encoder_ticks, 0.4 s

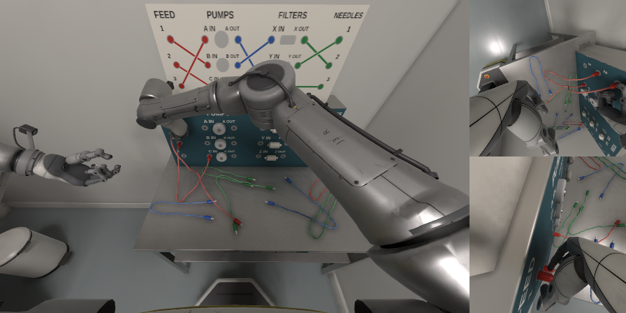R joints 105 0 -93 63 89 -67 -162, 694 275 269, 47 59 -65, -7 -71 -70, 17, tips 16 28 122, 17 74 123, 7 47 79, -11 43 71. L joints 0 52 26 107 -73 97 -57, 446 360 339, 30 -95 0, 0 0 100, 17, tips 16 -28 122, 17 -74 123, 7 -47 80, -11 -44 71. Torso joints 787. Base. Head 0 46. Camera 136 5 686, 69 0 -72, 0 -100 0
3239,2049,985,2765,3061,1283,203,17,16,28,122,17,74,123,7,47,79,-11,43,71,2047,2645,2349,3265,1213,3152,1405,17,16,-28,122,17,-74,123,7,-47,80,-11,-44,71,787,0,0,2048,2048,2571

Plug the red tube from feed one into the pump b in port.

3280,2129,1000,2967,3075,1234,368,17,16,27,122,17,75,123,6,47,80,-11,44,70,2046,2645,2350,3265,1213,3152,1404,17,16,-27,122,17,-74,123,7,-48,80,-11,-44,71,787,0,0,2048,2048,2571
